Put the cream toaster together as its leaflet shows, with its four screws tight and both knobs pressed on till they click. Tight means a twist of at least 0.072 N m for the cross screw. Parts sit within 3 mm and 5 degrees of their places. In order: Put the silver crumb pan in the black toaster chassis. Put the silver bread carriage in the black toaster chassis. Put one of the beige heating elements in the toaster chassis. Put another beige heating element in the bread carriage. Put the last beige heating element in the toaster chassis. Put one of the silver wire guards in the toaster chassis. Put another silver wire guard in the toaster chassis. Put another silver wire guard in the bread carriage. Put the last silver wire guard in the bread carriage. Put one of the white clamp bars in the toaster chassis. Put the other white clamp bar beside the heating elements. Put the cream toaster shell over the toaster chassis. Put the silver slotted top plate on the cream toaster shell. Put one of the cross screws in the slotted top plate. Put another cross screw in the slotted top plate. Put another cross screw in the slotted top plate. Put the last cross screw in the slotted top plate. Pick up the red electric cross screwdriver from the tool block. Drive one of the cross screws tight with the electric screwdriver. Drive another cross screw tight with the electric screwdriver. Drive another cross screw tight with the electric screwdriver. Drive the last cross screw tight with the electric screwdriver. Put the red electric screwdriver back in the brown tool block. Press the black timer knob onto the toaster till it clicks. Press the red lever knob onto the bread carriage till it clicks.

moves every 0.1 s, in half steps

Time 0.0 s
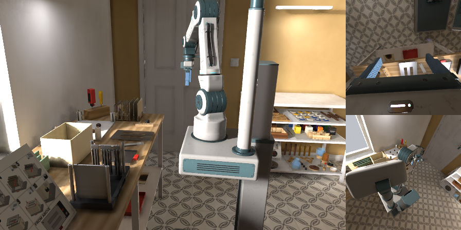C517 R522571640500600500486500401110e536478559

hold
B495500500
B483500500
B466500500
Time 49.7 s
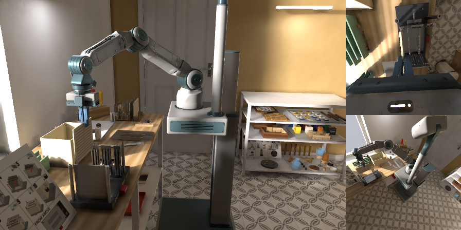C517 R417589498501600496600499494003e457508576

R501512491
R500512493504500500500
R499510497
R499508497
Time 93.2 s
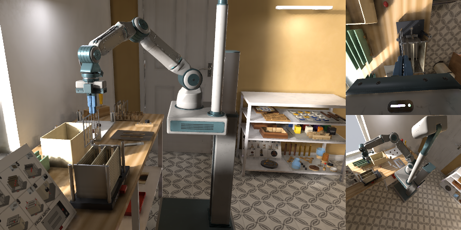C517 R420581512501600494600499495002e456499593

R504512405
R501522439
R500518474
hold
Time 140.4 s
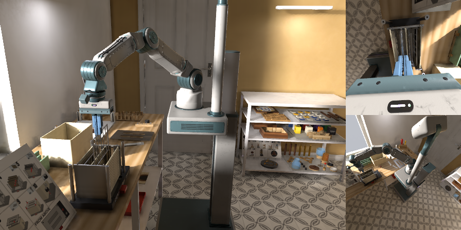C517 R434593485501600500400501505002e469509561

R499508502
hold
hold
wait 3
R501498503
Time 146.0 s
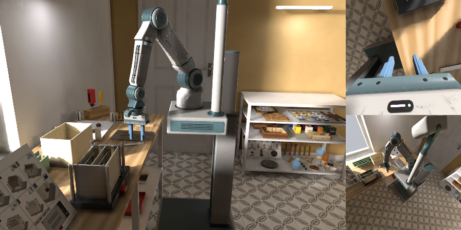C517 R458627560500600499403501524046e478485582

R500500500 B495500509
B490500519
B484500531
B479499541
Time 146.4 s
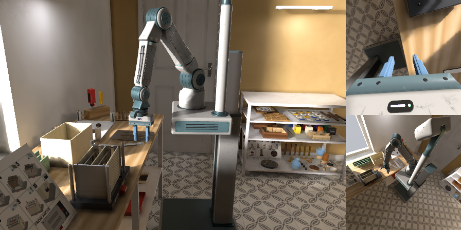C517 R466627555501600499402501518046e484485579

R501500498 B474499551
B470498558
R503500499 B466498564
B463498571
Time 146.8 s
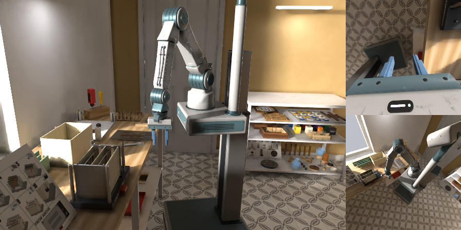C517 R491627544501600500400501501046e503485571

B460497576
R500498500500498500500 B457497582
B455496585
B455496585
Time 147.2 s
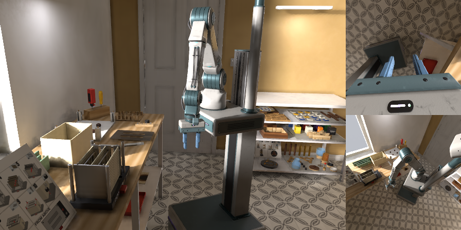C517 R528627536501600500403501477046e532485566

B455496585
B456496582
B457497580
B459497577
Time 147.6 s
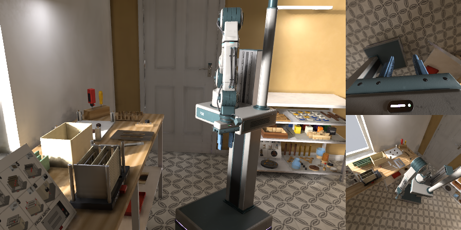C517 R566627537501600500411501455046e564485567

R499500502 B462497572
B465497567
B469498559
B473498549
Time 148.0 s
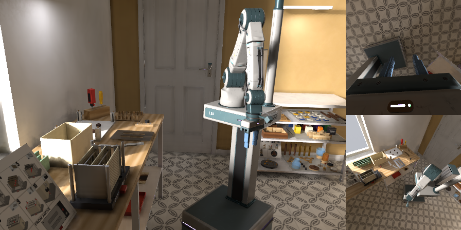C517 R596627545501600500421501439046e589485574

B478498540
B483499531
R498500499500502500500 B489499521
R496500500 B495499512
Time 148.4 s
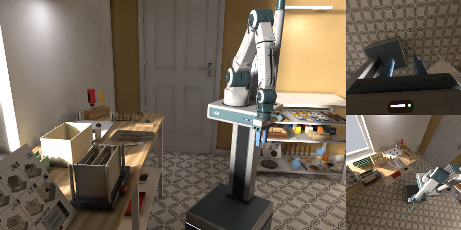C517 R607627550500600500425500433046e600485579

B502499505
B514499502
B528499503
B541500506
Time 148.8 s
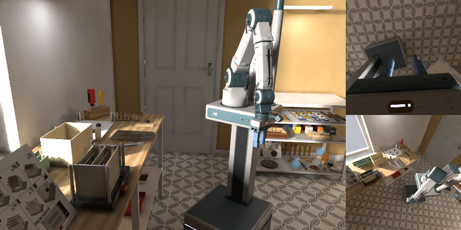C517 R602627544500600500425500434046e597485576

B552500509
B560500507
B565500505
B567501505
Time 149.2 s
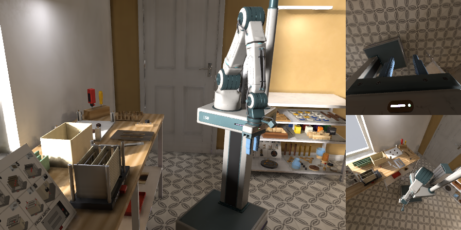C517 R590627527501600500425500433046e583485557

R500500500 B566501505
B560501504
B552501503
B541501502
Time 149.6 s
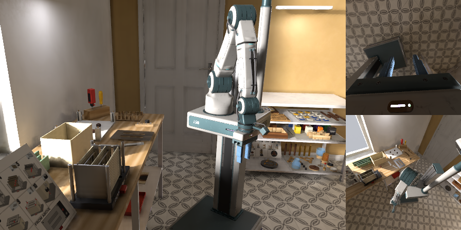C517 R575627506501600500426501433046e569485537

B529501502
B515501500
hold
hold
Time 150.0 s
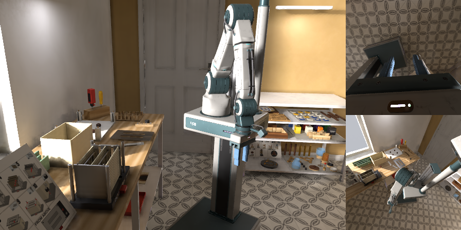C517 R572627501501600500426501432046e565485531

hold
hold
hold
hold
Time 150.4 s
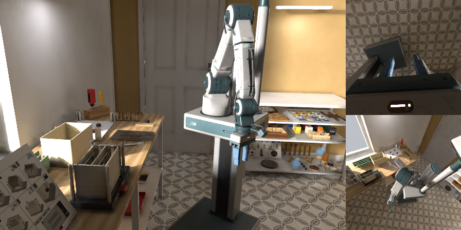C517 R572627501501600500426501433046e565485531

hold
B501500503
B507500514
B517500532
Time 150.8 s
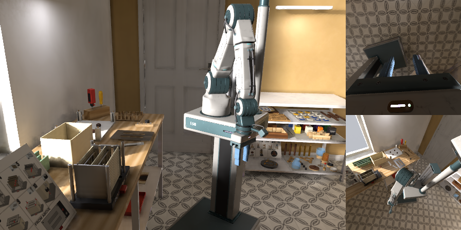C517 R573627500501600500428500431046e565485530

R501500498 B527501550
B534502561
B535502563
B532502557
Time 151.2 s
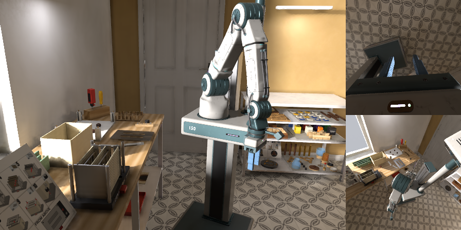C517 R582627492501600500439501421046e570485520

B524501543
B514500525
R499500502
hold
